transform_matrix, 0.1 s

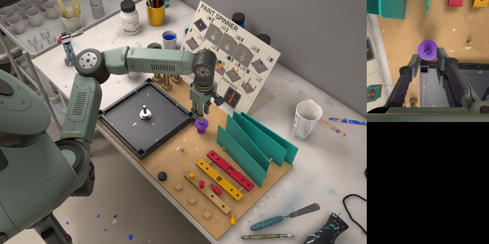R 729 -2 120, 0 0 -100, -99 -12 0, 32. Camera 146 -634 1195, 37 48 -80, 78 -62 -1
matrix: 0.118 -0.993 0.003 0.729 -0.993 -0.118 0.002 -0.002 -0.001 -0.004 -1.000 0.120; gripper: 0.032

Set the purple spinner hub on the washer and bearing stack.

matrix: 0.282 -0.959 0.003 0.729 -0.959 -0.282 0.002 -0.002 -0.001 -0.004 -1.000 0.113
